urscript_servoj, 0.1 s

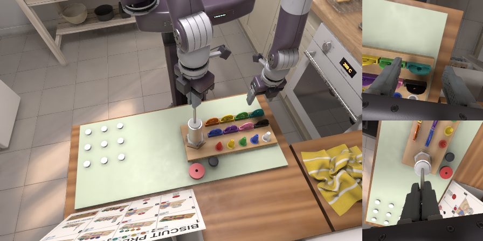R joints -14 23 26 90 0 40 73, 460 -90 279, 0 0 -100, 86 51 0, 7. L joints -3 33 46 86 0 22 2, 388 172 117, -12 0 -99, 1 100 0, 69. Torso joints 901. Base. Camera 824 -169 776, -53 5 -85, 19 98 -6
servoj([-0.2430, 0.4070, 0.4571, 1.5702, -0.0007, 0.7005, 1.2760]) # right
rq_move(236) # right
servoj([-0.0501, 0.5803, 0.8006, 1.4999, 0.0039, 0.3794, 0.0386]) # left
rq_move(67) # left
set_torso([0.901])
set_base([0.000, 0.000, 0.0000])

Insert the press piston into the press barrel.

servoj([-0.2421, 0.4268, 0.4686, 1.5646, -0.0006, 0.6749, 1.2750]) # right
rq_move(255) # right
set_base([0.000, 0.000, -0.0001])
